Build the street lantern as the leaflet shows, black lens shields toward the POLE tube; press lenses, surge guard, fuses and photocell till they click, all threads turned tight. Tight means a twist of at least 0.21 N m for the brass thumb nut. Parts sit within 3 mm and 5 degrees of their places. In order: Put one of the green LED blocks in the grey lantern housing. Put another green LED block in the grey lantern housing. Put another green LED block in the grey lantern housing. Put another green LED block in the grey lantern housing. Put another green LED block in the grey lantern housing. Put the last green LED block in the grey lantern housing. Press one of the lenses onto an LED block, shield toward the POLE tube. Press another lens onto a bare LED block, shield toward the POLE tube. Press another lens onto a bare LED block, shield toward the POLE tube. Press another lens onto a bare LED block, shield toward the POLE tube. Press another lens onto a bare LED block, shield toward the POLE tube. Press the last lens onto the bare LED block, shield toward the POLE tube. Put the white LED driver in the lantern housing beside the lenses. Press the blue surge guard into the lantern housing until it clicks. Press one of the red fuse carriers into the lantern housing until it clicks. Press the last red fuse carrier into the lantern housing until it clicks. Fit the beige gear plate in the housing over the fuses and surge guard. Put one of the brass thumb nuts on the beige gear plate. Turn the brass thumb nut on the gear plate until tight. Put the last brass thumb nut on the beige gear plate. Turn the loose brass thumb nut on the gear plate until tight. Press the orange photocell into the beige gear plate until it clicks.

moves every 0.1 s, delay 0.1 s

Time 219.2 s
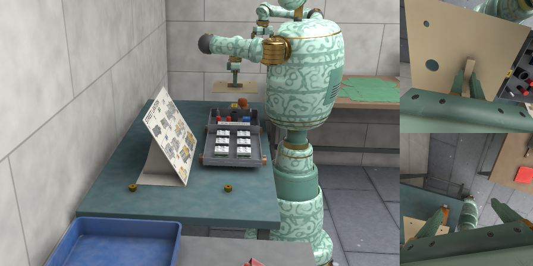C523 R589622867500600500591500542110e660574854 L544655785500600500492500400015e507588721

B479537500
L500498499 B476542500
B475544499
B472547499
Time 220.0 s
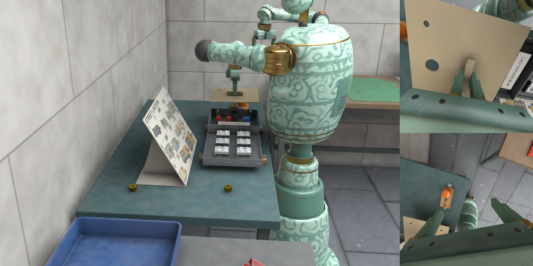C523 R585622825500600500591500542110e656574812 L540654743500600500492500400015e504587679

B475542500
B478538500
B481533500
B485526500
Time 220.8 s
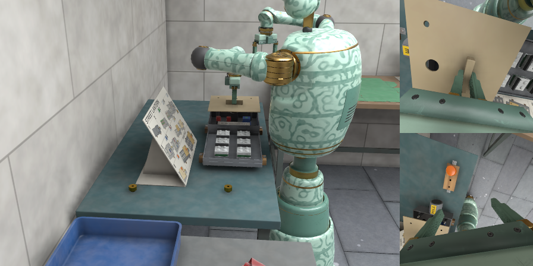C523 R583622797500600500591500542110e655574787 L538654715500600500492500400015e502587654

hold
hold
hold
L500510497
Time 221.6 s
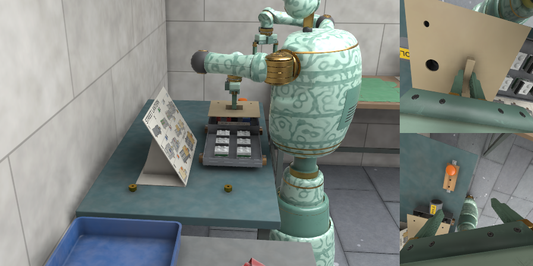C523 R583622797500600500591500542110e655574787 L538662714500600500492500400015e502593653

hold
hold
hold
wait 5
L501501500
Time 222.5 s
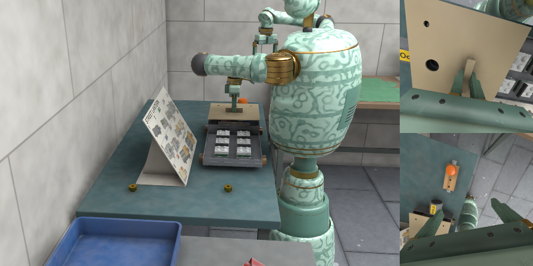C523 R583622797500600500591500542110e655574787 L538664714500600500492500400015e502594653

L501503501500500501500
L501504501
L500504500
L500506499
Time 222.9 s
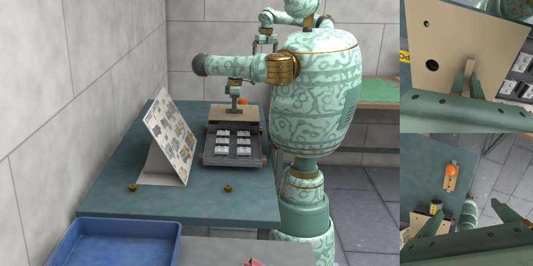C523 R583622797500600500591500542110e655574787 L538665715499600500492500400015e502595654

L500508499
L501510499
L501509499
L500505499
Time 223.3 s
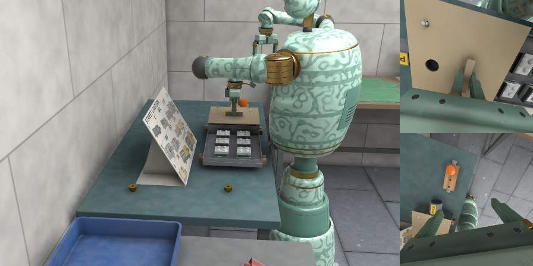C523 R583622797500600500591500542110e655574787 L538670715499600500492500400015e502598654

L500501500
hold
hold
L500501499500500500521
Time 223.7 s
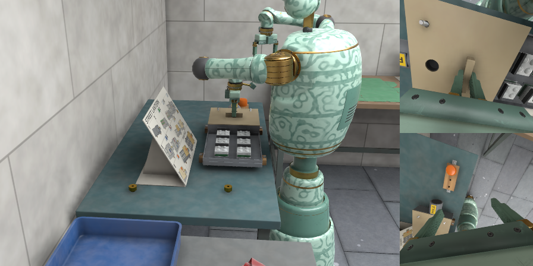C523 R583622797500600500591500542110e655574787 L538670715499600500492500400015e503598654

hold
hold
hold
L500497500
L500485500
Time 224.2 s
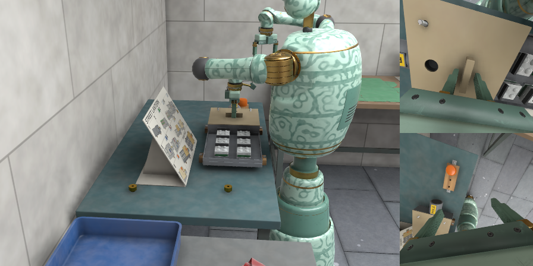C523 R583622797500600500591500542110e655574787 L538670715499600500492500400036e503598654

L499472498500500500508
L492463489
L483461478
L475463468
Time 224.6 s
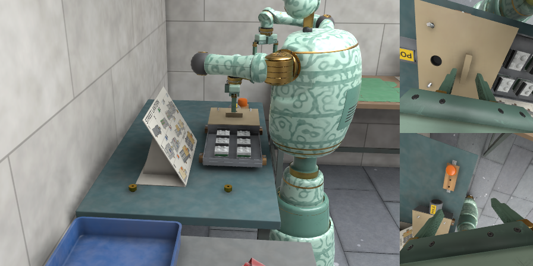C523 R583622797500600500591500542110e655574787 L536658712499600500492500400044e499588649

L471467462
L469470460
L469473460
L468474459
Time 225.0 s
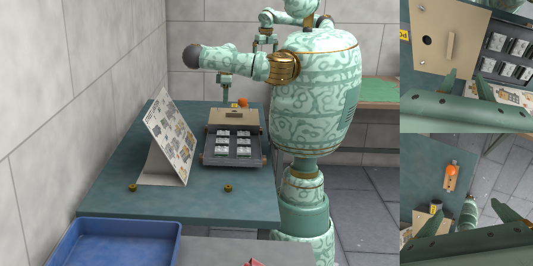C523 R583622797500600500591500542110e655574787 L524645697499600501492501400044e492580629

L468475458
L467476457
L467478458
L466478457
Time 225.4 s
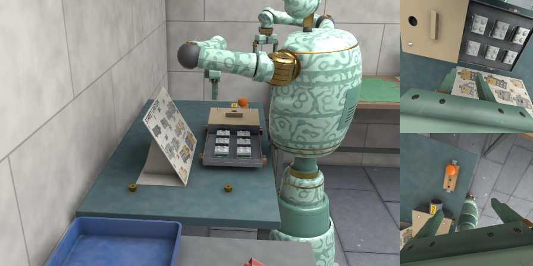C523 R583622797500600500591500542110e655574787 L511635679499600501492501400044e491576607

L466479457
L466480456
L466481456
L465482455
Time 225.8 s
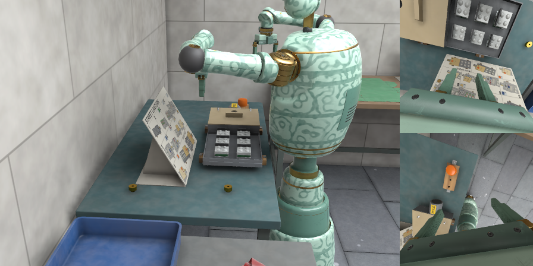C523 R583622797500600500591500542110e655574787 L497626662499600501492501400044e495575587

L465483455
L465485455
L464486456
L464488455
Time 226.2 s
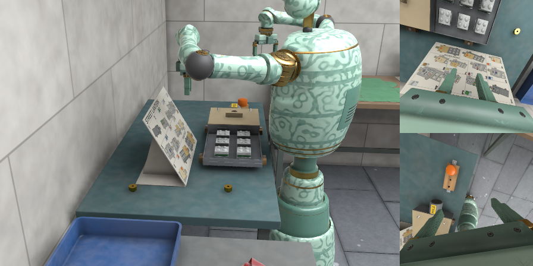C523 R583622797500600500591500542110e655574787 L483620643499600501492501400044e502577572

L464490455
L463492453
L464494453
L464497453
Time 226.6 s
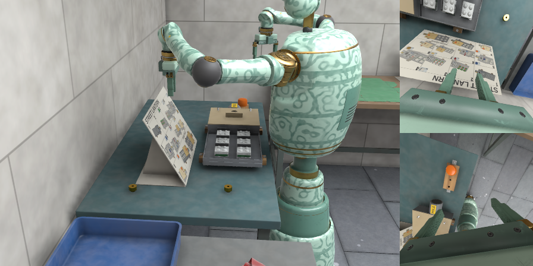C523 R583622797500600500591500542110e655574787 L469616625500600501492501400044e507580565

L463500453
L463505454
L464510455
L466516456500500500500
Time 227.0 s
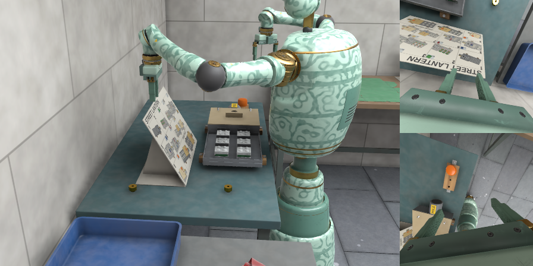C523 R583622797500600500591500542110e655574787 L454616606500600501492501400044e508582562

L468523458
L471534463
L476542469
L483549477e497507501
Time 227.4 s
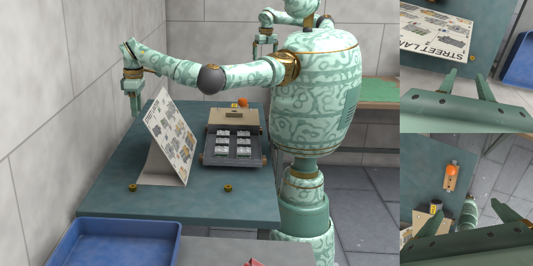C523 R583622797500600500591500542110e655574787 L442627590501600501492501400044e507585563

L488554484
L493555491
L498558495
L500558498
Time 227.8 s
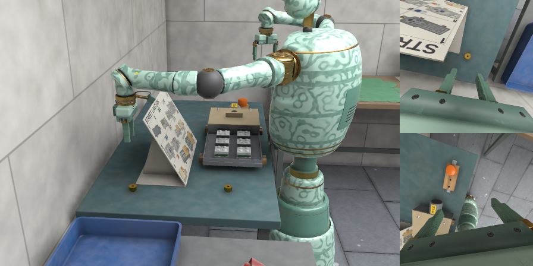C523 R583622797500600500591500542110e655574787 L437649584501600501492501400044e506590564

L500559499
L500557499
L501553499
L501542499
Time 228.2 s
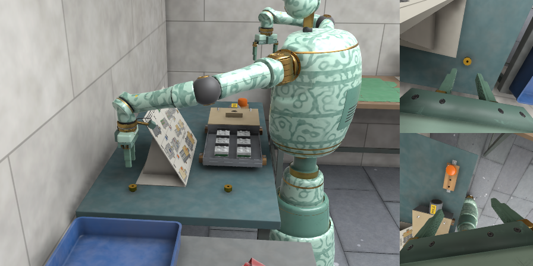C523 R583622797500600500591500542110e655574787 L437673584500600500492501400044e504597569

L501529499
L500514499
hold
L500500500
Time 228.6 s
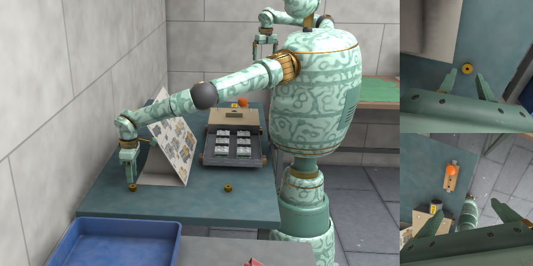C523 R583622797500600500591500542110e655574787 L437683584500600500492500400044e503600571

hold
hold
L501508498
L501516497
L501520498e495508509
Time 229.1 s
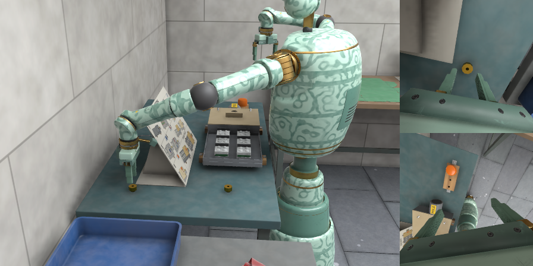C523 R583622797500600500591500542110e655574787 L437685583500600500492500400044e502602572

L500518499
L500513499500500500500
L501509499
L500504500
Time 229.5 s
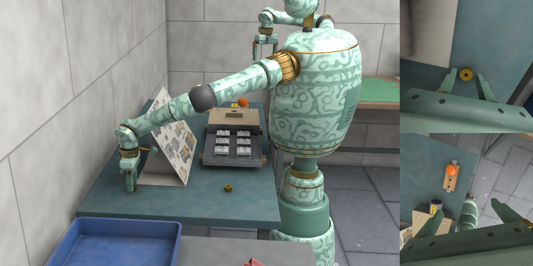C523 R583622797500600500591500542110e655574787 L437692583500600500492500400044e501604575

hold
hold
L500500499500500500460
L500500499500500500460
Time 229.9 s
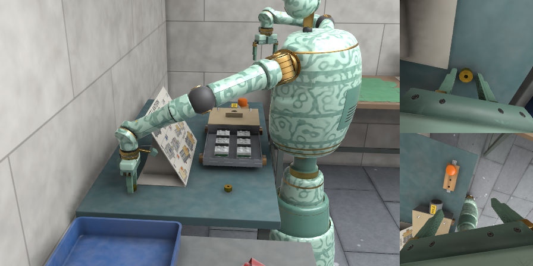C523 R583622797500600500591500542110e655574787 L437693583500600500492500400039e501605576

L501500500500500500473
hold
hold
hold
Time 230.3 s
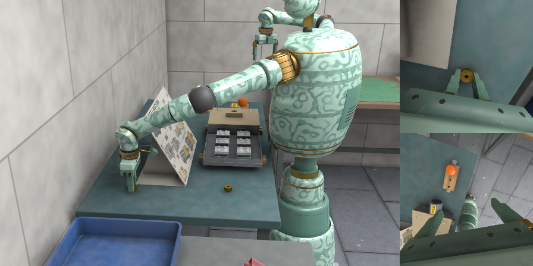C523 R583622797500600500591500542110e655574787 L437693583500600500492500400027e501605575

L500482500
L500463500
L500449499
L501446499
